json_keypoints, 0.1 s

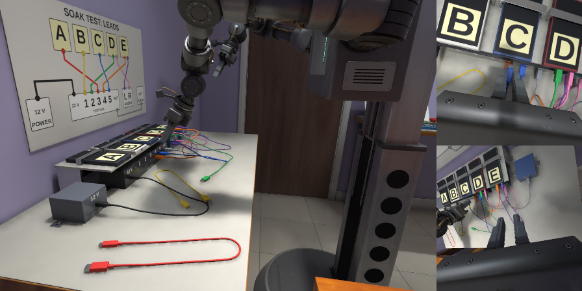R 504 -235 304, 39 28 -88, 0 -95 -31, 17. L 626 85 97, 50 0 -86, -1 -100 0, 11. Base. Camera 314 873 321, 15 -95 -29, -99 -16 2
{"right": {"points": [456.5, -269.2, 409.0, 503.7, -217.8, 309.6, 503.6, -253.2, 298.2]}, "left": {"points": [566.1, 85.6, 200.5, 626.2, 69.6, 96.7, 626.5, 101.1, 96.8]}, "base": [0.0, 0.0, 0.000]}

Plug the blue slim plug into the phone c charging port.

{"right": {"points": [456.5, -269.1, 409.0, 503.7, -217.7, 309.6, 503.6, -253.1, 298.2]}, "left": {"points": [573.9, 87.4, 200.8, 634.0, 73.7, 97.0, 634.3, 99.5, 97.0]}, "base": [0.2, 0.0, 0.000]}
